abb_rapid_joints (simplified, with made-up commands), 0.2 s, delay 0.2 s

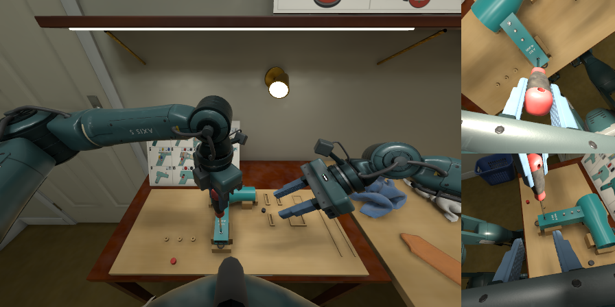R joints 83 75 -85 133 -60 49 -44, 326 -119 979, 1 77 -64, 100 0 0, 42. L joints 94 22 -83 116 -83 97 -138, 342 30 973, 0 0 -100, -78 -62 0, 31. Torso joints 348. Base. Head 0 38. Camera 116 0 1289, 79 0 -61, 0 -100 0
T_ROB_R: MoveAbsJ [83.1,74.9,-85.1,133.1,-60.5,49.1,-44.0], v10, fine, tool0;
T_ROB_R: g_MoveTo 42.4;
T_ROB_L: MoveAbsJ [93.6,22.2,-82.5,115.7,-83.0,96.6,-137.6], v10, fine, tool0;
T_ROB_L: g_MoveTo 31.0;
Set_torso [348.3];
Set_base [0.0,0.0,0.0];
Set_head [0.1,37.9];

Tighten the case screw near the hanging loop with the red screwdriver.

T_ROB_L: MoveAbsJ [93.2,22.0,-82.3,115.6,-83.3,97.3,-148.2], v10, fine, tool0;
T_ROB_L: g_MoveTo 0.0;
